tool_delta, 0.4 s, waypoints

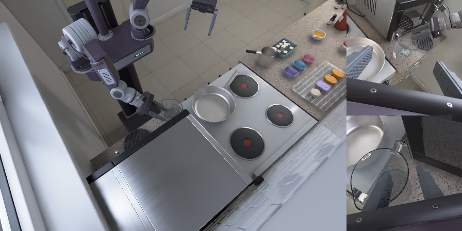R -96 843 465, 71 69 -12, -23 6 -97, 45. L 84 602 797, -28 54 -80, -96 -12 25, 110. Camera 998, -5 88 48, 100 6 0

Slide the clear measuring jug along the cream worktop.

R500500557500500500500 L500499500
